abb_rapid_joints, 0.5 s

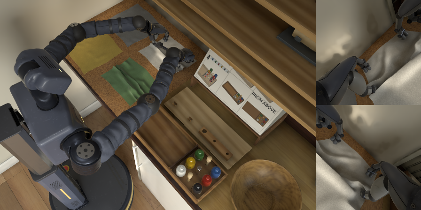R joints 80 -12 -85 27 -120 48 -149, 741 92 17, 6 2 -100, 95 29 6, 47, tips 16 14 125, 24 76 125, 6 76 126, -10 40 66, -21 39 59. L joints 68 40 -66 69 53 -55 28, 721 284 17, 7 0 -100, -100 6 -7, 47, tips 15 -14 124, 24 -76 125, 7 -76 125, -10 -40 66, -21 -39 59. Torso joints 700. Base. Camera 67 -691 1332, 27 42 -87, 84 -55 0
T_ROB_R: MoveAbsJ [80.0,-12.0,-84.7,27.1,-120.0,47.8,-149.5], vmax, fine, tool0;
T_ROB_R: g_MoveTo 47.3;
T_ROB_R: Set_thumb [15.6,13.7,124.6];
T_ROB_R: Set_index [23.7,75.8,125.5];
T_ROB_R: Set_middle [6.2,76.1,125.6];
T_ROB_R: Set_ring [-9.8,39.9,66.2];
T_ROB_R: Set_little [-21.4,39.2,59.4];
T_ROB_L: MoveAbsJ [67.8,39.8,-66.2,69.3,53.4,-55.1,27.7], vmax, fine, tool0;
T_ROB_L: g_MoveTo 47.2;
T_ROB_L: Set_thumb [15.3,-14.0,124.3];
T_ROB_L: Set_index [23.5,-76.2,125.1];
T_ROB_L: Set_middle [6.6,-76.1,125.0];
T_ROB_L: Set_ring [-9.9,-39.9,66.3];
T_ROB_L: Set_little [-21.2,-39.0,59.5];
Set_torso [700.0];
Set_base [0.0,0.0,0.0];

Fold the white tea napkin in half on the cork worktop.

T_ROB_R: MoveAbsJ [80.0,-15.3,-83.5,20.0,-118.2,45.8,-154.2], vmax, fine, tool0;
T_ROB_R: g_MoveTo 40.8;
T_ROB_R: Set_thumb [14.6,19.7,124.6];
T_ROB_R: Set_index [23.7,75.9,125.5];
T_ROB_R: Set_middle [6.2,76.2,125.6];
T_ROB_R: Set_ring [-9.9,39.9,66.3];
T_ROB_R: Set_little [-20.7,39.3,59.1];
T_ROB_L: MoveAbsJ [68.0,38.7,-66.1,67.1,53.6,-54.3,26.5], vmax, fine, tool0;
T_ROB_L: g_MoveTo 30.7;
T_ROB_L: Set_thumb [15.4,-21.0,124.4];
T_ROB_L: Set_index [23.5,-75.9,125.1];
T_ROB_L: Set_middle [6.6,-75.9,125.0];
T_ROB_L: Set_ring [-9.9,-40.0,66.3];
T_ROB_L: Set_little [-21.0,-38.9,59.5];
Set_base [0.2,0.0,0.0];
